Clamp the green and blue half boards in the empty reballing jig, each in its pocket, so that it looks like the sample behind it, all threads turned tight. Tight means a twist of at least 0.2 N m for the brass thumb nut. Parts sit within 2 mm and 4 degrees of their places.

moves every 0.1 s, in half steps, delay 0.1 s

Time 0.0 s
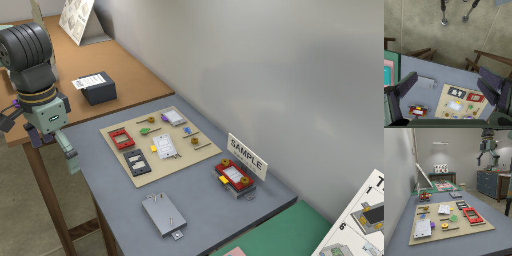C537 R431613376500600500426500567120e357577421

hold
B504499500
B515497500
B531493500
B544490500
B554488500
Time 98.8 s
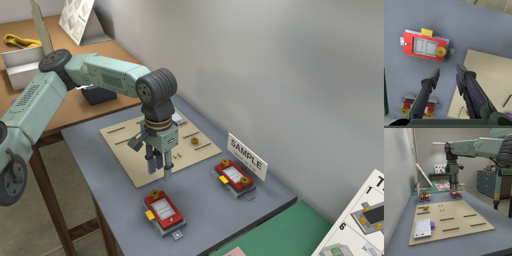C537 R484645403500600500426500567037e411600453

R530500577501440498500
R530500579503438500500
R530500579503438500500
R530500577501438498500
R531500575501440498500
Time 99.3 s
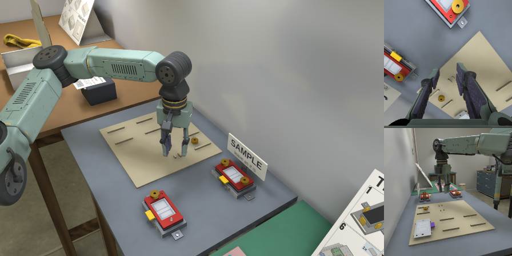C537 R492645424499600500402499518037e408598453

R532502578501440498500
R530506574501440498500
R529508575500442500500
R530514574500446500500
R528524567503456500500
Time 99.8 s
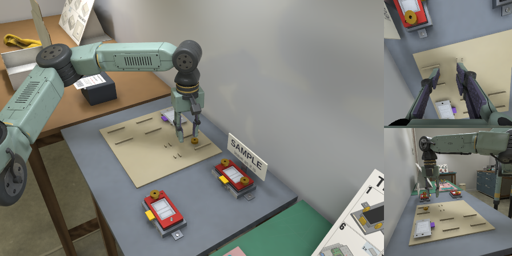C537 R500646444499600499407499463037e410596452

R524532556503470500500
R515534536501484498500
R507530516
R502518504
hold
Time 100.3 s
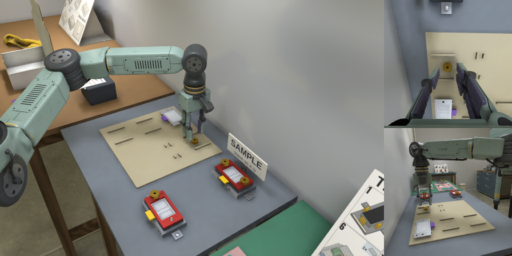C537 R504654455500600500416500445037e414600452

hold
hold
R501508498
R501518498
R501524498
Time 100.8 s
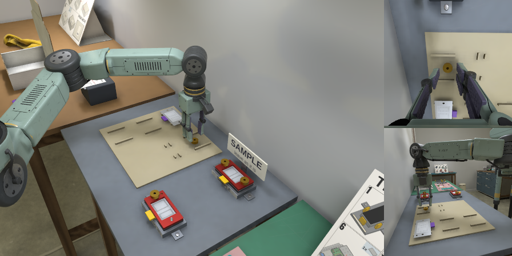C537 R504655454500600500416500446037e414600452

R501526498
R501522498
R503514500
R500506500
hold
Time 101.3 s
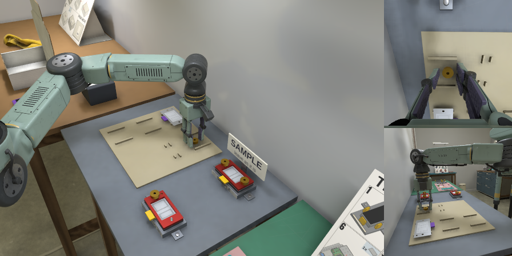C537 R505660454500600500416500446037e414603453

hold
R500500500500500500480
hold
hold
hold
